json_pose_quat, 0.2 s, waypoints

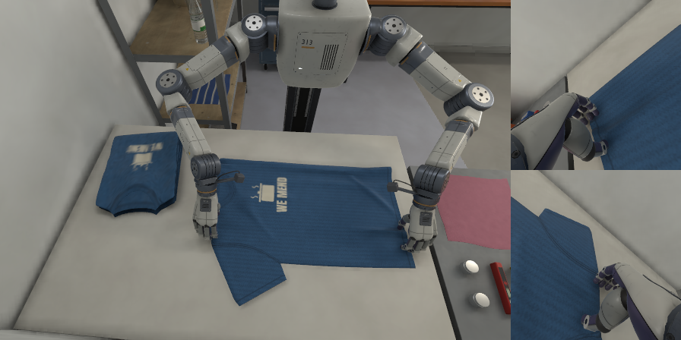R 654 -322 824, 0 0 -100, 100 0 0, 63, tips 15 8 124, 21 85 125, 4 85 125, -12 86 122, -28 88 109. L 653 295 815, 1 0 -100, -100 0 -1, 48, tips 15 -15 124, 21 -79 125, 4 -78 124, -12 -73 122, -27 -75 109. Base. Camera 950 -146 1641, -54 -6 -84, -8 100 -2
{"right": {"position": [0.654, -0.322, 0.824], "rotation": [0.000, -0.706, -0.709, -0.001], "gripper": 0.063, "thumb": [0.015, 0.008, 0.124], "index": [0.021, 0.085, 0.125], "middle": [0.004, 0.085, 0.125], "ring": [-0.012, 0.086, 0.122], "little": [-0.028, 0.088, 0.109]}, "left": {"position": [0.653, 0.295, 0.815], "rotation": [0.002, -0.707, 0.707, -0.003], "gripper": 0.048, "thumb": [0.015, -0.015, 0.124], "index": [0.021, -0.079, 0.125], "middle": [0.004, -0.078, 0.124], "ring": [-0.012, -0.073, 0.122], "little": [-0.027, -0.075, 0.109]}, "base": [0.000, 0.000, 0.000]}

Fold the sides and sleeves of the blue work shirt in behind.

{"right": {"position": [0.654, -0.322, 0.820], "rotation": [-0.001, -0.705, -0.709, -0.001], "little": [-0.028, 0.087, 0.109]}, "left": {"position": [0.652, 0.295, 0.812], "rotation": [0.000, -0.707, 0.707, -0.002], "gripper": 0.047, "thumb": [0.014, -0.016, 0.124], "index": [0.021, -0.080, 0.125], "middle": [0.004, -0.078, 0.125], "ring": [-0.013, -0.074, 0.122]}}
